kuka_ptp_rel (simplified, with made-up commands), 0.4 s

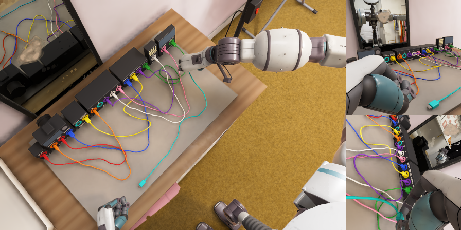R joints 93 73 -82 114 61 -40 -8, 709 -344 131, 34 -23 -91, 62 78 3, 2, tips 22 44 152, 24 75 154, 9 56 78. L joints 6 18 21 134 64 -71 -3, 489 239 79, 14 -56 -82, -94 18 -29, 0, tips 47 -78 126, 29 -54 82, 8 -50 80. Torso joints 479. Base. Camera 374 84 1095, 22 -22 -95, -70 -71 0

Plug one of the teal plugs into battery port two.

R: PTP_REL {A1 0.99, A2 -8.97, A3 -0.56, A4 -0.30, A5 -1.11, A6 0.93, A7 -8.36}
R: GRIP(0.0)
L: PTP_REL {A1 0.10, A2 0.05, A3 0.04, A4 0.07, A5 0.03, A6 -0.05, A7 0.10}
